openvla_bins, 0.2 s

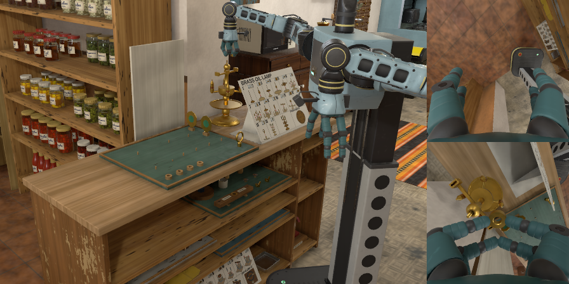R 75 -394 2104, -1 93 37, 26 36 -90, 19, tips 19 -18 109, 19 17 108, -19 7 108, -19 -6 108. L 279 1 1127, -1 93 37, -15 -37 92, 112, tips 19 66 131, 19 -66 131, -19 -66 131, -19 66 131. Base. Camera 751, 1 -93 -37

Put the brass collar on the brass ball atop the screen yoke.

117 121 139 127 142 131 10 128 128 128 128 128 128 128 128 128 128 128 128 128 128 128 128 128 128 255 128 128 128 128 128 128 128 128 128 128 128 128 128 128 128
